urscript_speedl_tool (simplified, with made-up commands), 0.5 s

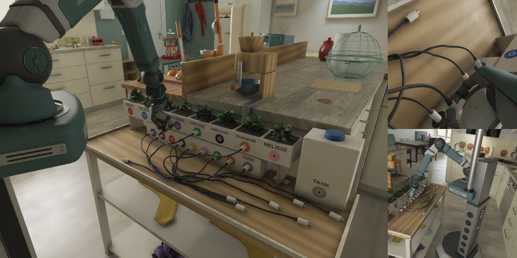R -101 400 937, 59 80 -10, -58 51 64, 1, tips 18 35 105, 18 58 108, 7 46 62. Base. Camera 504, 0 39 92, 100 1 0

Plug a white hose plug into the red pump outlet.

speedl(in_tool([0.029, 0.115, 0.083, -0.01, -0.05, -0.21]), a=5)
rq_move(255)
set_thumb([0.000, 0.000, 0.000])
set_index([0.000, 0.000, 0.000])
set_middle([0.000, 0.000, 0.000])
set_base([0.000, 0.000, 0.000])
